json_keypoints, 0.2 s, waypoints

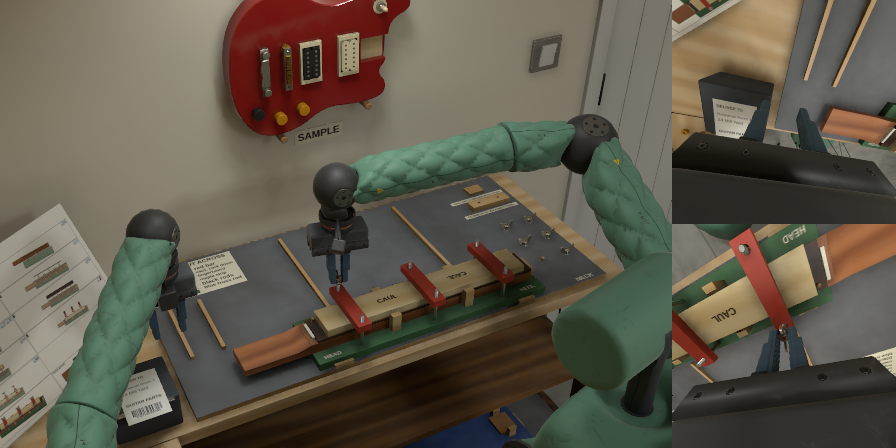R 682 162 128, 0 -1 -100, 20 98 -1, 13. L 677 508 133, 0 0 -100, -1 -100 0, 38. Base. Camera -478 721 1150, 74 -35 -57, -44 -90 -1
{"right": {"points": [681.6, 162.9, 248.0, 678.2, 146.1, 128.1, 684.9, 178.5, 127.9]}, "left": {"points": [677.3, 508.1, 253.2, 677.0, 478.8, 133.4, 677.5, 536.6, 133.1]}, "base": [0.0, 0.0, 0.000]}

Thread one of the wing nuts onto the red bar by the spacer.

{"right": {"points": [681.0, 162.9, 237.4, 678.9, 152.5, 117.4, 683.0, 172.1, 117.4]}, "left": {"points": [677.0, 508.0, 253.3, 676.8, 478.8, 133.4, 677.3, 536.6, 133.2]}, "base": [-0.1, 0.0, 0.000]}
